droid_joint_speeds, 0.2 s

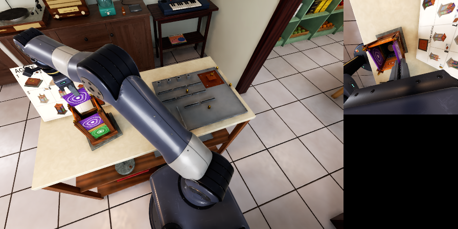R joints -38 54 38 -2 88 -66, 546 374 268, 1 -3 -100, 97 25 0, 4. Torso joints 535. Base. Camera 8 132 757, 52 -18 -84, -33 -94 0

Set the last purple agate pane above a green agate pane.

[0.05, 0.03, 0.26, 0.11, -0.32, -0.06, 1.00, 0.000, 0.000, 0.000, 0.00]
